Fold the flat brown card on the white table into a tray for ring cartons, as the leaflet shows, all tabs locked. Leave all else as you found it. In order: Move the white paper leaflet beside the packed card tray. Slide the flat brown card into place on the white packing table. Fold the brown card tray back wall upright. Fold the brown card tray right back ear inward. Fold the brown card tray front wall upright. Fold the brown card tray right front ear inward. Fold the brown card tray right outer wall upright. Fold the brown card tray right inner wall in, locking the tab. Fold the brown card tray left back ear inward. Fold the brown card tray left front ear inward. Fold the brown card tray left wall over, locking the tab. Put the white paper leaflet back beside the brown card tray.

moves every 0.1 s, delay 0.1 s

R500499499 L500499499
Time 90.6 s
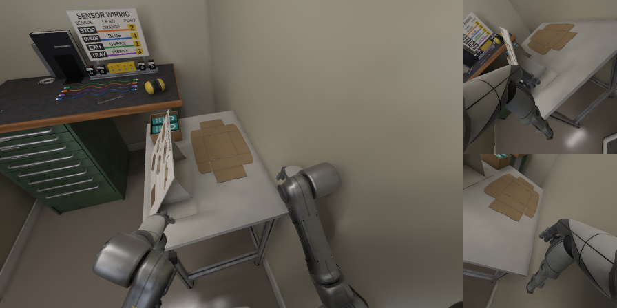C545 R554647348500600500493500600104t509490633i525612635m507613635r489613631e572649256 L454652306500600500507500400104t509510633i525388635m507387635r489387631e430648213 E496545

E508501
E529502
E559504
E591506
E619508
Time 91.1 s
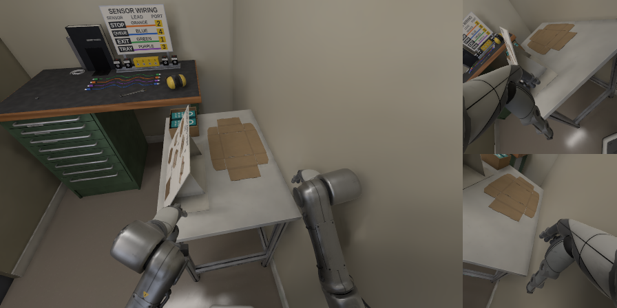C546 R571647339500600500508500600104t509490633i525612635m507613635r489613631e576648246 L466651313500600500492500400104t509510633i525388635m507387635r489387631e429648224 E504545

E640509
E651510
E652510
E642510
E623509
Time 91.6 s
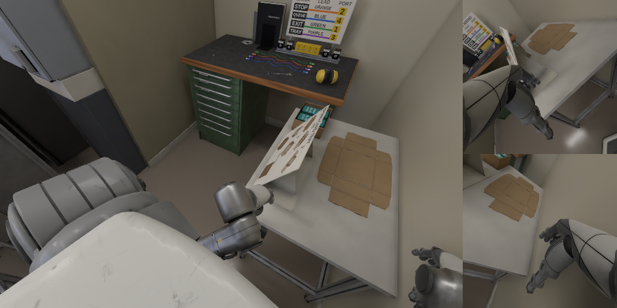C549 R628646263500600500575500567104t509490633i525612635m507613635r489613631e567647192 L534650316500600500426500433104t509510633i525388635m507387635r489387631e446647278 E548548

E595507
E560504
hold
hold
hold
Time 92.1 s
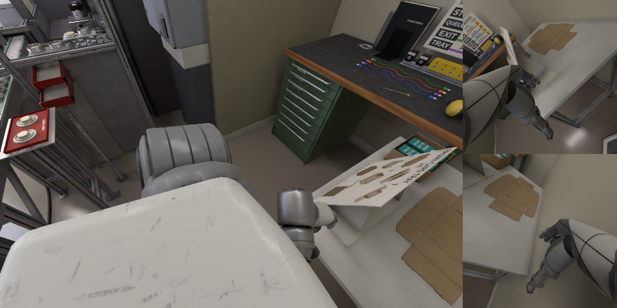C550 R631645211500600500595500531104t509490633i525612635m507613635r489613631e547647171 L566650297500600500405500469104t509510633i525388635m507387635r489387631e470646298 E572550

hold
hold
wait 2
B499503499
B498511498
B496522496
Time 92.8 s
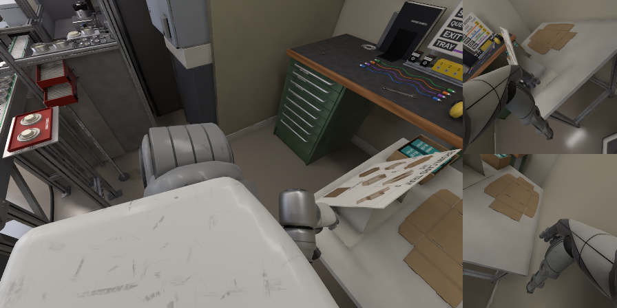C550 R631645210500600500595500530104t509490633i525612635m507613635r489613631e546647171 L566650297500600500405500470104t509510633i525388635m507387635r489387631e470647298 E572550

B493532493
B491541491
B490549489
B489555488
L500500500 B488561487
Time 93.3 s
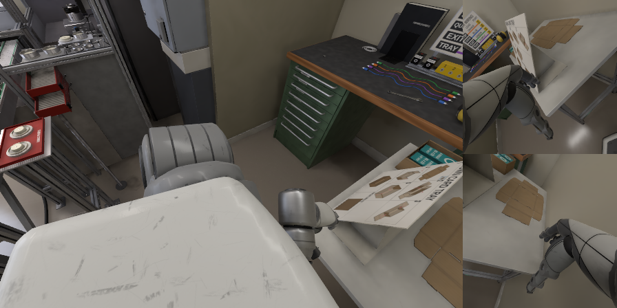C550 R631645210500600500595500530104t509490633i525612635m507613635r489613631e548647168 L566650297500600500405500470104t509510633i525388635m507387635r489387631e471646296 E572550

B487564487
B487566486
B487566486
B487564486
B488561487
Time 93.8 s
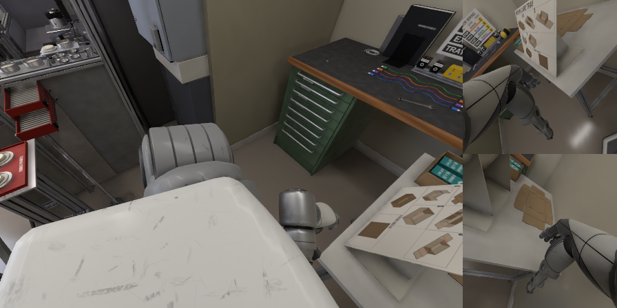C550 R631645210500600500595500530104t509490633i525612635m507613635r489613631e549647167 L567650297500600500405500470104t509510633i525388635m507387635r489387631e472646294 E572550

B489557488
B490550489
B491542491
B493533493
B495523495
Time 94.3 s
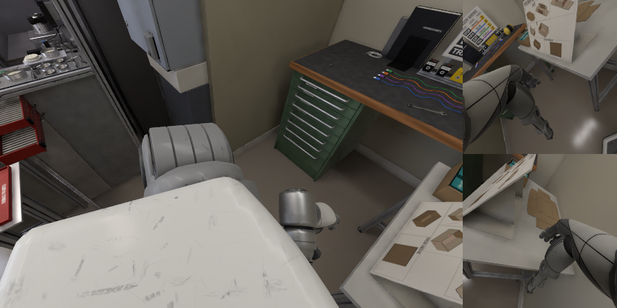C551 R631645209500600500595500530104t509490633i525612635m507613635r489613631e548647168 L567650296500600500405500470104t509510633i525388635m507387635r489387631e472646295 E572550

B497513497
B499506498
B501508494
B502517486
B503527478
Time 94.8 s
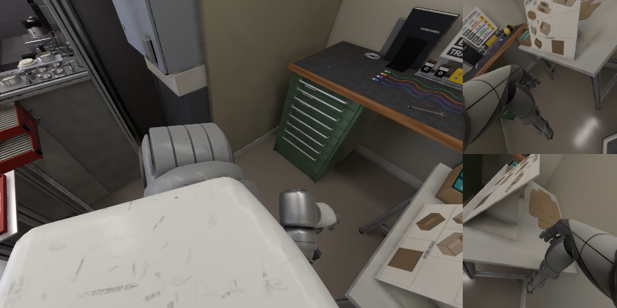C550 R631645210500600500595500530104t509490633i525612635m507613635r489613631e547647171 L567650297500600500405500470104t509510633i525388635m507387635r489387631e470647298 E572550

B504536471
B505544464
B506551458
B508556453
B509562448
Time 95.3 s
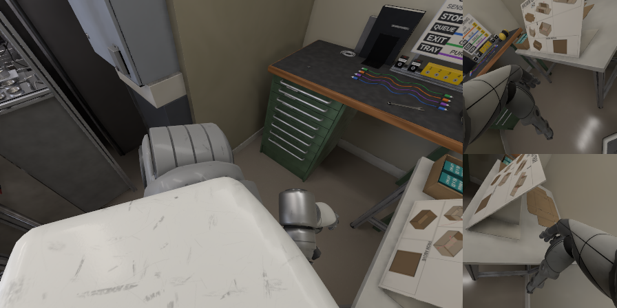C550 R631645210500600500595500530104t509490633i525612635m507613635r489613631e548647169 L567650297500600500405500470104t509510633i525388635m507387635r489387631e470646295 E572550

B509566445
B509567444
B509568444
B509567445
B509566446
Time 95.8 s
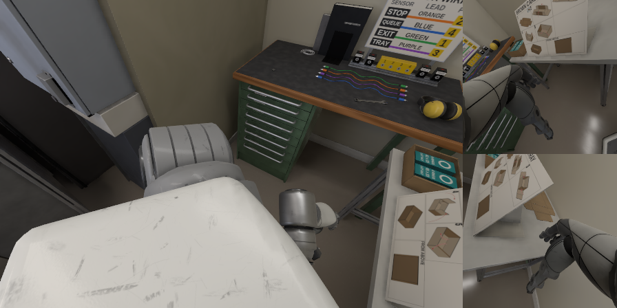C550 R631645210500600500595500530104t509490633i525612635m507613635r489613631e549647168 L567650297500600500405500470104t509510633i525388635m507387635r489387631e470646294 E572550

B508562449
B507557453
B507551458
B506543465
B504535471
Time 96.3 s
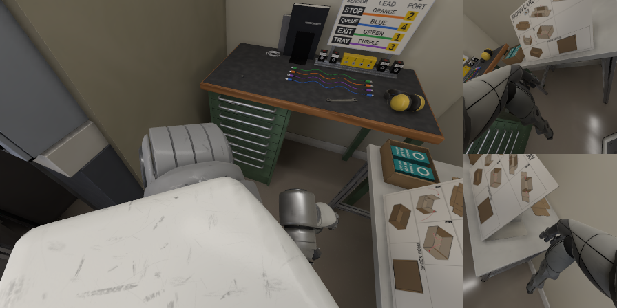C550 R631645209500600500595500530104t509490633i525612635m507613635r489613631e548647168 L567650296500600500405500470104t509510633i525388635m507387635r489387631e471646295 E572550

B503526478
B502517486
B500508494
B500506495
B502512489
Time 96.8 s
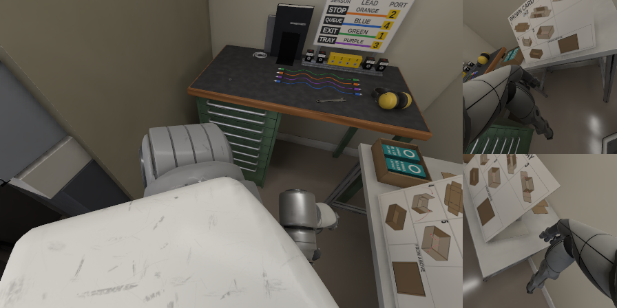C550 R631645209500600500595500530104t509490633i525612635m507613635r489613631e546647169 L567650296500600500405500470104t509510633i525388635m507387635r489387631e471646297 E572550

B503522480
B504532471
B506540463
B507548456
B508555450
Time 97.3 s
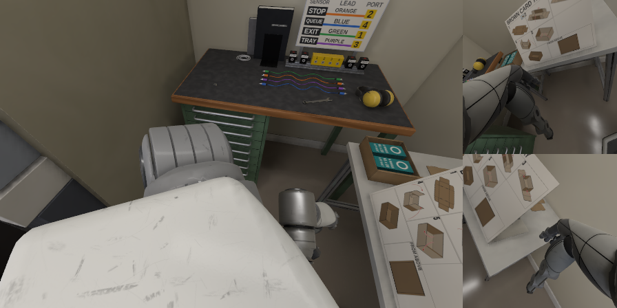C550 R631645210500600500595500530104t509490633i525612635m507613635r489613631e548647169 L567650297500600500405500470104t509510633i525388635m507387635r489387631e470646296 E572550

B510560445
B511563441
B511566438
B511568438
B511567438
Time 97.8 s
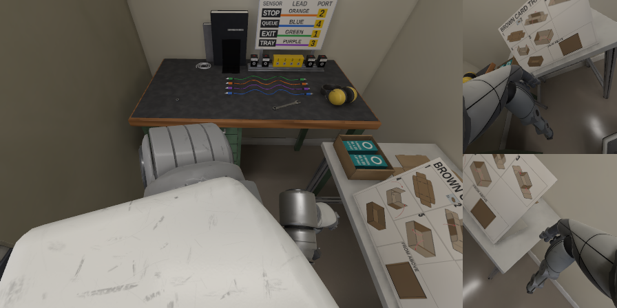C550 R631645210500600500595500530104t509490633i525612635m507613635r489613631e549647168 L567650297500600500405500470104t509510633i525388635m507387635r489387631e470647294 E572550

B511565440
B510562443
B509558447
B508551453
B507544460
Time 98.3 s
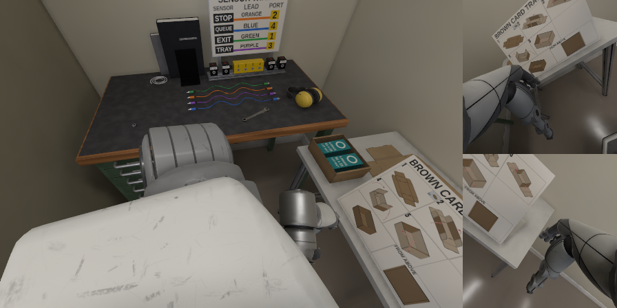C550 R631645210500600500595500530104t509490633i525612635m507613635r489613631e548647168 L567650297500600500405500470104t509510633i525388635m507387635r489387631e470646294 E572550

B505536467
B503527475
B502517484
hold
hold
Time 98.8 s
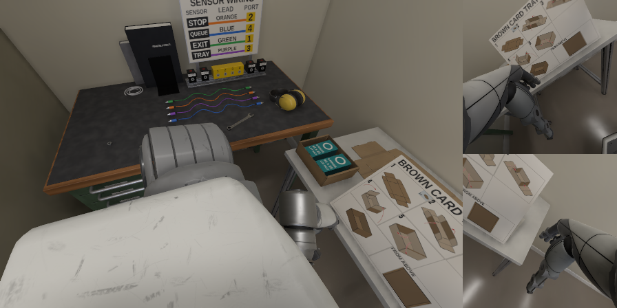C551 R631645209500600500595500530104t509490633i525612635m507613635r489613631e547647169 L567650296500600500405500470104t509510633i525388635m507387635r489387631e471646296 E572550

hold
hold
hold
E499500
E487500
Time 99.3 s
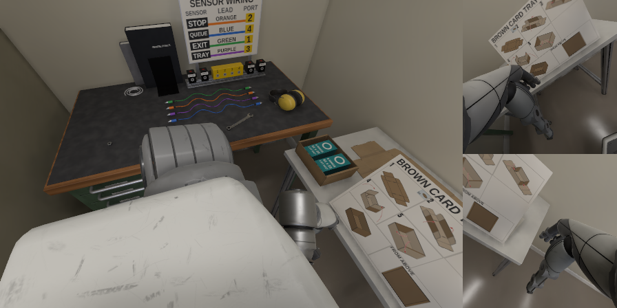C550 R631645210500600500595500530104t509490633i525612635m507613635r489613631e546647170 L567650297500600500405500470104t509510633i525388635m507387635r489387631e470646298 E572550

E463501
E430502
E398503
E372504
E356504
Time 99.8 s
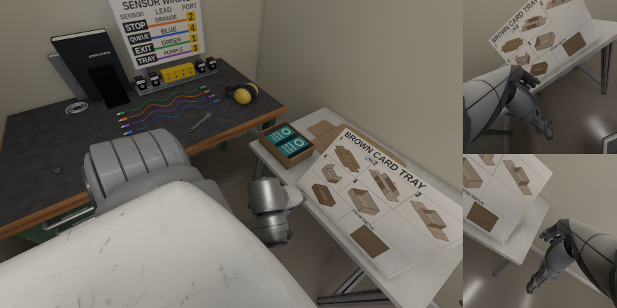C551 R631645250500600500581500558104t509490633i525612635m507613635r489613631e563647186 L543650313500600500419500442104t509510633i525388635m507387635r489387631e451646284 E554550

E350504
E356504
E372504
E398503
E432502
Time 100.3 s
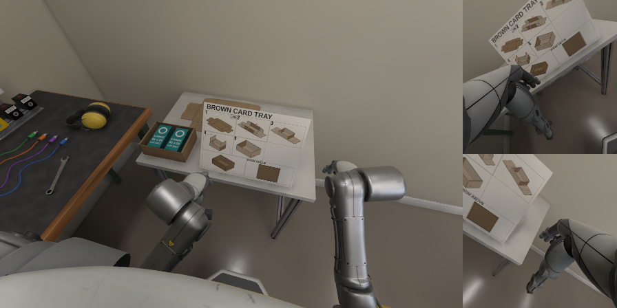C552 R582644333500600500518500598104t509490633i525612635m507613635r489613631e577646239 L475649317500600500482500402104t509510633i525388635m507387635r489387631e428646233 E510552

hold
hold
hold
hold
hold
hold
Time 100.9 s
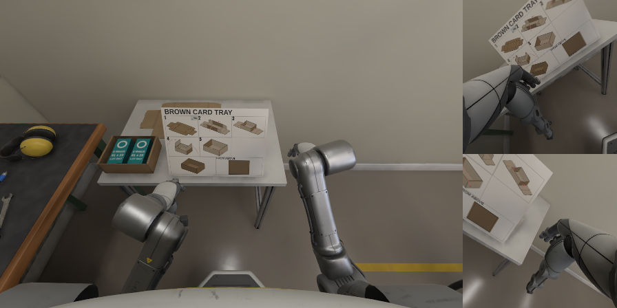C552 R563644345500600500501500600104t509490633i525612635m507613635r489613631e574646252 L460649311500600500499500400104t509510633i525388635m507387635r489387631e429646220 E500552

hold
Rm500499500
Ri497500500m499484499r500491501
Ri494500500m498457486r499460495
Ri493500499m499441461r500434467
Ri494500499m501453449r500443446
Rm502478460r502471451
Rm501495481r501494473
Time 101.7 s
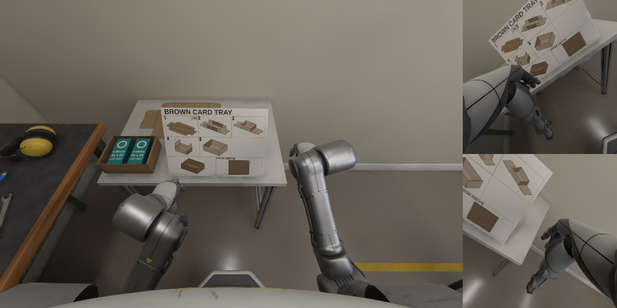C552 R563644345500600500501500600076t509490633i518612634m505552600r488548601e574646252 L460649311500600500499500400104t509510633i525388635m507387635r489387631e429646220 E500552

Rr501500490
Rr500501495
Rr500501497
Rt500504501i500493502 L501497502t500498500i500502500m500502500r500502500
Rt501507501i500489502 L505487516499500500500t501495501i500505501m500505500r500505500e495503537
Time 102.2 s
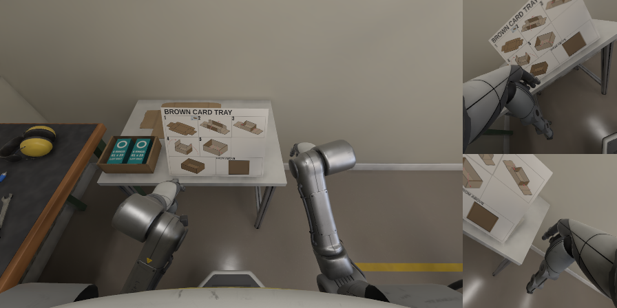C552 R563644345500600500501500600074t509490633i516612634m506547581r489543572e574646252 L460649311500600500499500400104t509510633i525388635m507387635r489387631e429646220 E500552

Rt501510500i500487501 L508475532499501500500t501492500i500508500m500508500r500508500e494503567
Rt502510500i500488500 L510470541498501500500t502491500i500509500m500510500r500510500e502500577
Rt502510500i500490497 L510469540t502490500i500510500m500511500r500511500e500493577
Rt502510497i500490493 L510472533498501500500t502490500i500510500m500511500r500511500e500490566
Rt502510494i500490490 L508476527498501500500t502489500i500511500m500511500r500511500e500488554
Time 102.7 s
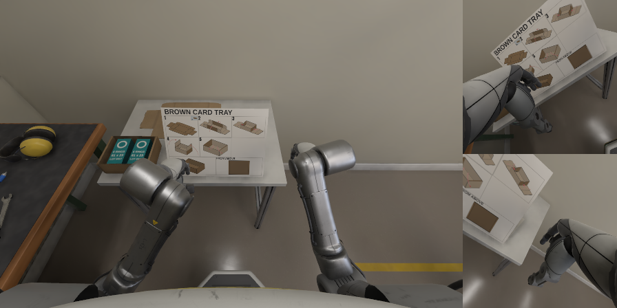C553 R563644345500600500501500600052t511503634i516594635m506547581r489543572e574646252 L465638327500600497498497400083t511499634i525399635m506399635r489399631e428646251 E500552

Rt502510491i500491491 L509477526t502489500i500511500m500511500r500511500e465472561
Rt502510491i500496495 L510474530498500500500t500492500i500503500m500502500r500505500e435449577
Rt501504495i500497498 L509471536495500500500t500501500m500501500r500501500e445438580
Rt500502497 L511468539495500499500t500499500i500502500m500502500r500501500e472442569
Rt500500499 L514467539495500498500t500493500i500505500e492450556
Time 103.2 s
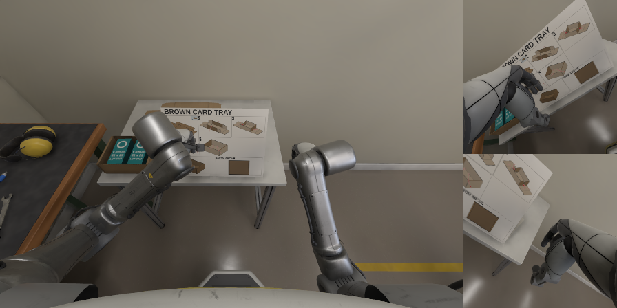C553 R563644345500600500501500600030t514519623i516582624m506547581r489543572e575646252 L470624344499600492498492400060t513486634i525410636m506410635r489411631e411626288 E500552

Rt500502499 L516467538495500499500t501480498i499512499m500506499r500502500e500452549
Rt500500502i500499500 L516468538495500499500t500499500i500501500m500501500e500446546
Rt500504501i501495499m500500498r500500498 L515472541494500499500t499506500e498441542
Rt500502500i500500499m500500499r500500499 L513476545492500499500e500438538
Rt500503499i500498499 L513482548491500499500e505438533
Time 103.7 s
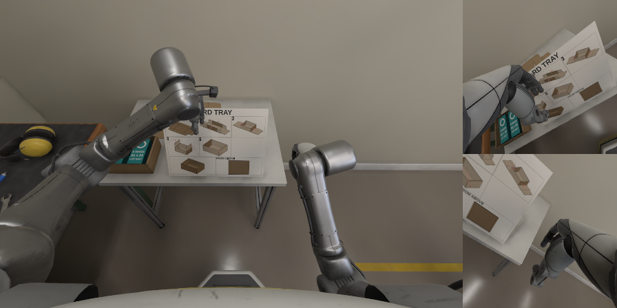C553 R563644344500600500501500600029t514519624i517580624m506547580r489543571e574646251 L478608365498598480498480402049t514480634i525416635m506414635r489413631e409597315 E500552

Rt500500499i499503501m500500501r500500501 L513487549490500499500t500501500i500499500e512439529
L513491550490500499500e524449525
L512495552490500499500e539463522
L511499550490500499500e549471519
L511501547490500499500e558468517
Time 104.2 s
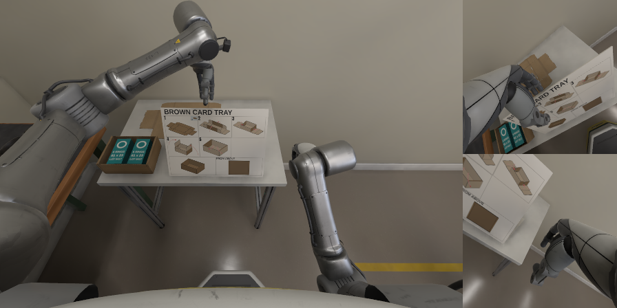C553 R563644344500600500501500600027t515521623i516581624m506547580r489543571e574646251 L485601392498591460498460409055t513485634i525414636m506413635r489413631e421567331 E500552

L508501533494500499500e547471512
L503500513499499500500
hold
hold
hold
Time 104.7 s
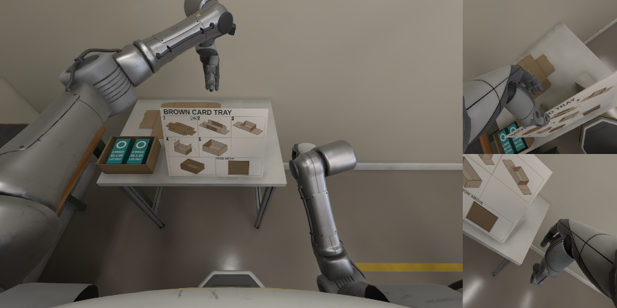C553 R563644344500600500501500600027t515521623i516581624m506547580r489543571e574646251 L488601405499586449498449414055t513485634i525413636m506413635r489413631e437556335 E500552

hold
hold
hold
L500499498
hold
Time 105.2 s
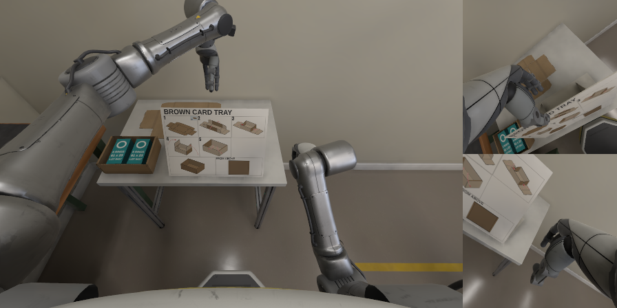C553 R563644344500600500501500600027t515521623i516581624m506547580r489543571e574646251 L488601405499587450498450413055t513485634i525413636m506413635r489413631e437556335 E500552

hold
L499502497
L499518492t501496500i500504500m500504500r500504500
L499534486t500493500m500502500r500506500
L498538483t500499500i500501500m500501500r500501500
L499532482t500498500i500502500m500503500r500502500
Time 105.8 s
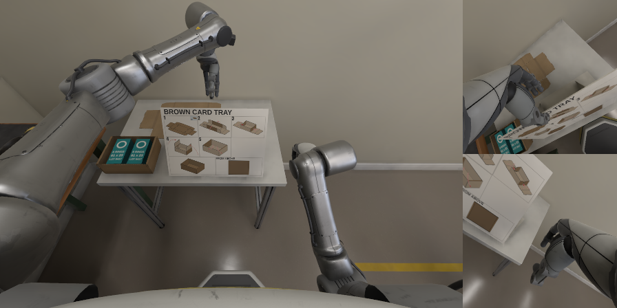C553 R563644344500600500501500600027t515521623i516581624m506547580r489543571e574646251 L488609402499587450498450413049t513482634i525416636m506416635r489416631e434562334 E500552

L499526483t500497500i500505500m500505500r500504500
L499521485t501494500i500507500m500506500r500507500
L500516489t501492500i500509500m500508500r500509500
L500511492t501491500i500509500m500509500r500510500
L500505495t501492501i500506500m500505500r500505500
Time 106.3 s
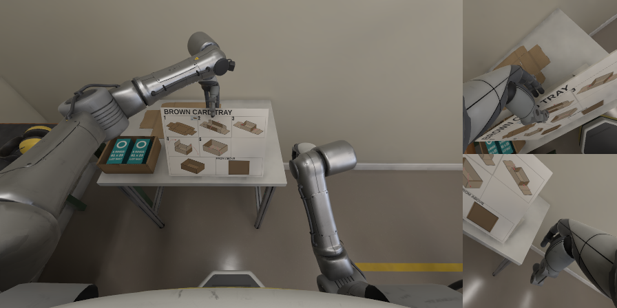C553 R563644344500600500501500600027t515521623i516581624m506547580r489543571e574646251 L488623395499587450498450413037t514476634i525423636m506422635r489423631e428572331 E500552

Lt500498500i500505500m500505500r500505500
L500499499t500497500m500504500
Lt500494498i500505499m500503499r500505500
Lt501483495i499510497m500504498r500505500
Lt500499500i500503500m500503500r500502500
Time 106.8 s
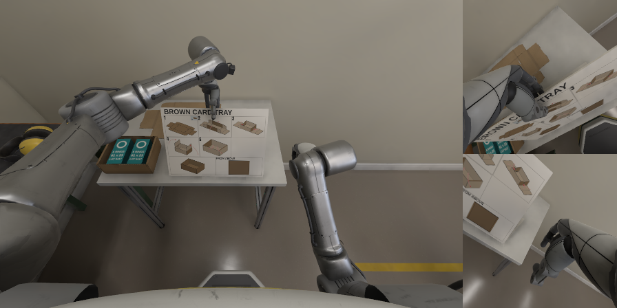C553 R563644344500600500501500600027t515521623i516581624m506547580r489543571e574646251 L488625394499587450498450413020t516468634i525432635m506431635r489431631e428574331 E500552

Lt499505502i500502501m500503501r500504500
Lt498509502i501500501m500503501r500505500
Lt499505501i500504500m500504500
Li500505500m500505500r500505500
Lm500505500r500505500
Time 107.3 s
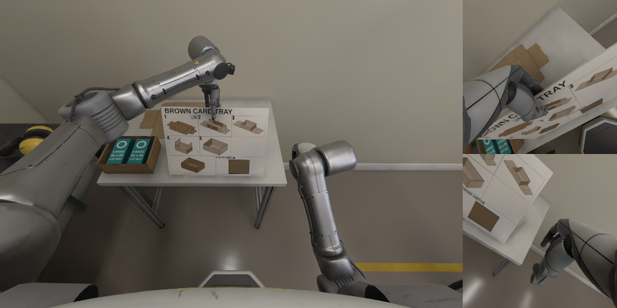C553 R563644344500600500501500600027t515521623i516581624m506547580r489543571e574646251 L488625394499587450498450413016t515469634i525438635m506436635r489438631e428574331 E500552

Li500505500m500505500r500505500
Li500505500m500505500
Lm500505500
Lt501485496i499506497m500503498r500503499
Lt503473492i497512494m500505497r500504498
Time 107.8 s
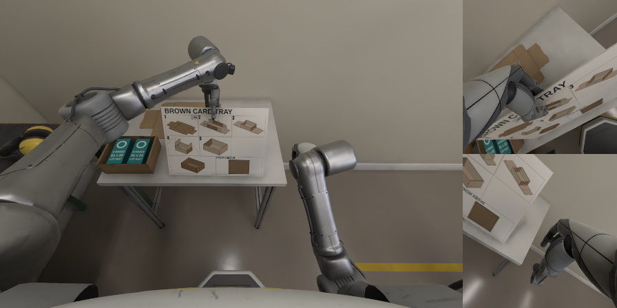C553 R563644344500600500501500600027t515521623i516581624m506547580r489543571e574646251 L488625394499587450498450413009t515469634i525444636m506443635r489444632e428574331 E500552

Lt504467487i496515492m500506496r500505498
Lt502474489i497515492
Lt502474489i499517492m499508496
Lt502474489i502518492m499507497r500505498
Lt502474489
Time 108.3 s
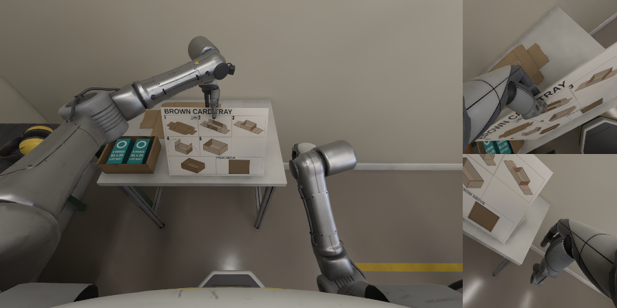C553 R563644344500600500501500600027t515521623i516581624m506547580r489543571e574646251 L488625394499587450498450413000t517460633i519446634m507445634r489445631e427574331 E500552

Lt502474489i499517492
Lt501474488i497516492
Lt501474488
Lt501474488
Lt501474488i496515492
Lt501474488
Lt501474488
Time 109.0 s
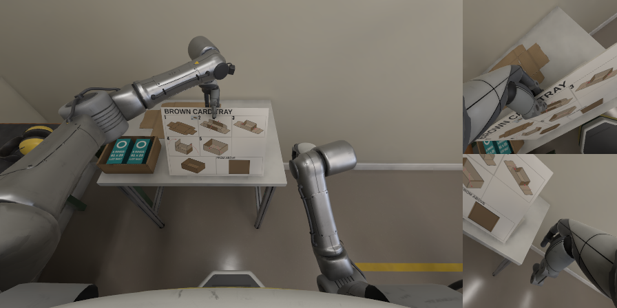C553 R563644344500600500501500600027t515521623i516581624m506547580r489543571e574646251 L488625394499587450498450413000t517460633i525447635m506446634r489446631e427574331 E500552

Lt501474489i497516492m500507496
Lt501474489
Lt501474489
Lt501474488
Lt501474488
Lt500474488
Lt500474488
Lt500474489i496515493
L499498498t500474489
L499497498t500474489i497516492
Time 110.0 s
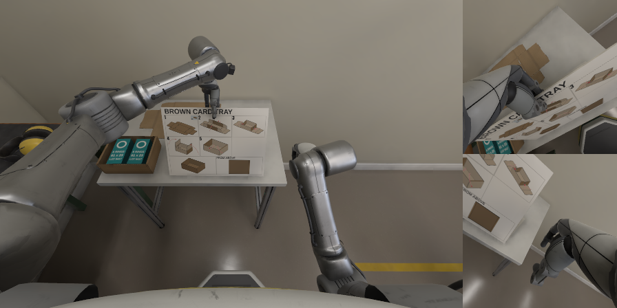C553 R563644344500600500501500600027t515521623i516581624m506547580r489543571e574646251 L488625394499587450498450413000t517460633i524447635m507446634r489446631e428574331 E500552

L499497498t500474488i501517491
Lt500474489i501518491
Lt500475489i498516492
Lt499474489
L500495499t499474489i497515493
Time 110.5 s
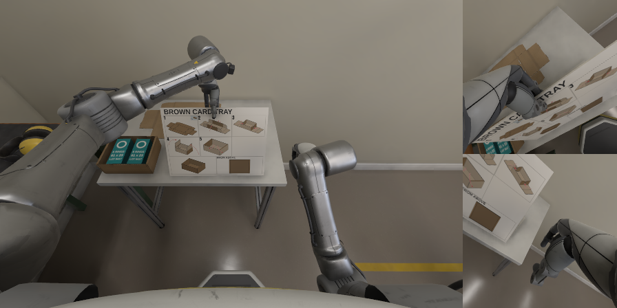C553 R563644344500600500501500600027t515521623i516581624m506547580r489543571e574646251 L488624394499587450498450413000t517460633i524447635m507446634r489446631e427574331 E500552

L500489500t499474488i494513493
L500480501t499474488i495514493
L499470502t499474489i499517492
L499460503t499474488i502519491r500502499e505474507
L500452505t499474488
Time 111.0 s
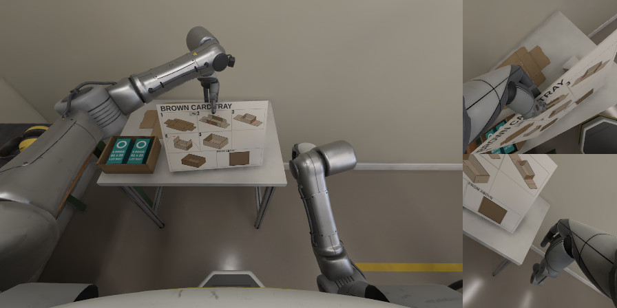C553 R563644344500600500501500600027t515521623i516581624m506547580r489543571e574646251 L488617395499587450498450413000t517460633i519446635m506446634r489449630e427570332 E500552

L500450505t499474488i498518491r500499501
L501453504t499473488i497515492r500501500
L500465503t499473488r500503499
L500483501t498474488i497514493
L499495499t499473488i494510495
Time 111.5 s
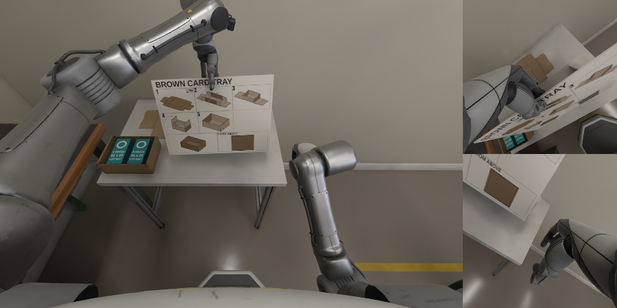C553 R563644344500600500501500600027t515521623i516581624m506547580r489543571e574646251 L488594398499587450498450413000t517461633i528448634m507447634r488447631e430556334 E500552

Lt499472488
Lt499472487i494510495
Lt499471487i496516493m499508496
Lt499472488i496519492
L500499498t499472488i496521491
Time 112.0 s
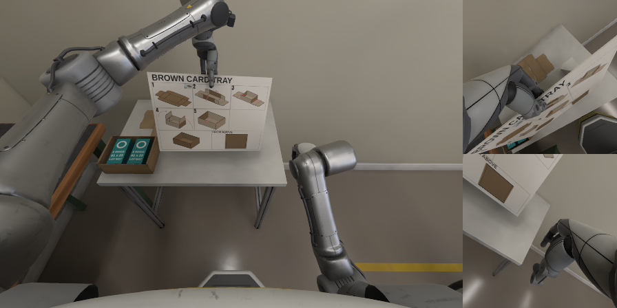C553 R563644344500600500501500600027t515521623i516581624m506547580r489543571e574646251 L488593398499587450498450413000t517460633i523445635m506447633r488449630e430555334 E500552

Lt499472488i496520491
Lt499471487i495517492
Lt499470486i496514493
Lt499470486
Lt499470487i496515493
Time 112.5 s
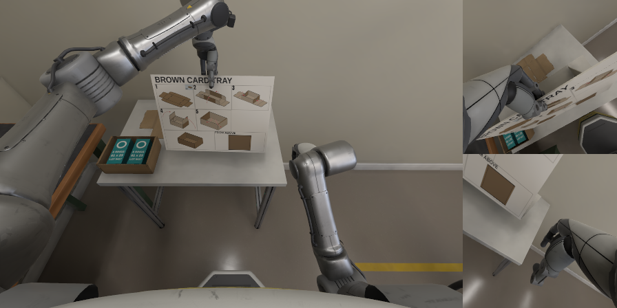C553 R563644344500600500501500600027t515521623i516581624m506547580r489543571e574646251 L488593398499587450498450413000t517462634i524448635m506447634r488447631e430555334 E500552

Lt499471487i499519491 B505503500
Lt498471487i499520490m500506497r500502499 B513507500
Lt498472487i496519491 B522511499
Lt498471487i496516492r501505498 B530515499
Lt498471487i496515493 B538519499
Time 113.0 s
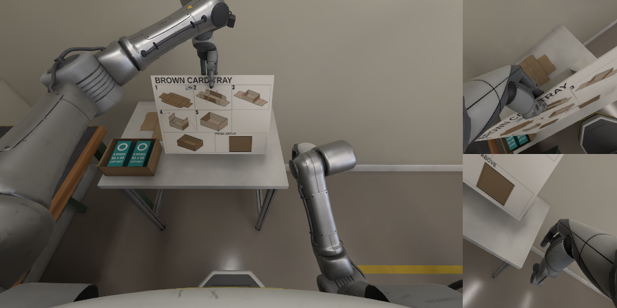C552 R563644345500600500501500600027t515521623i516581624m506547580r489543571e573646253 L488593399499587451498451413000t517461633i525448635m507447634r488447631e430555336 E500552

Lt498471487 B544522500
Lt498471487i496516492m499507496r500504498 B547523500
L499497497t498471487 B549524499
Lt498471487 B548524499
Lt498471487i495515493 B547524499
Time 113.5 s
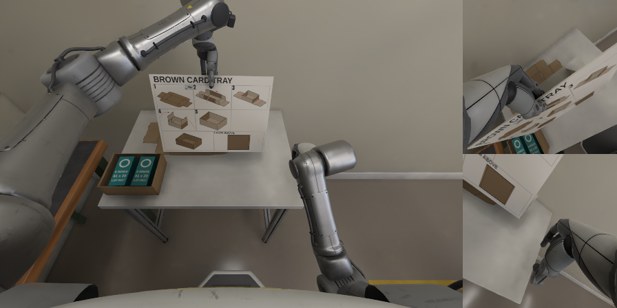C553 R563644344500600500501500600027t515521623i516581624m506547580r489543571e574646251 L488593398499587450498450413000t517461634i526448635m506447634r489448631e431555334 E500552

Lt498470487i495514494 B544522499
Lt498470487i495514493 B538519499
Lt498471487i497518491 B531516500
Lt498472487i498521490r500501500 B524512500
Lt498471487i494517492 B515507500
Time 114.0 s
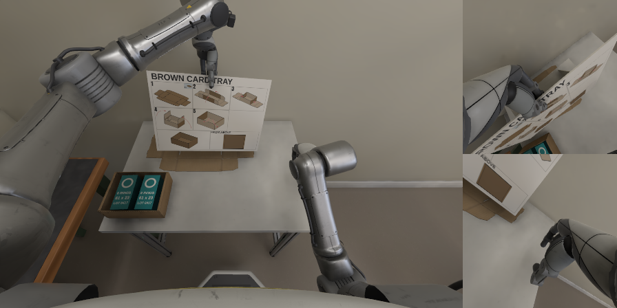C553 R563644343500600500501500600027t515521623i516581624m506547580r489543571e575646249 L488593397499587450498450413000t517461634i527446636m506448633r489450629e430555333 E500552

Lt498470487i494515493r500504498
Lt498471487r500506497
Lt498471487i496516492
Lt498470487r500503499
Lt498470486m500506497
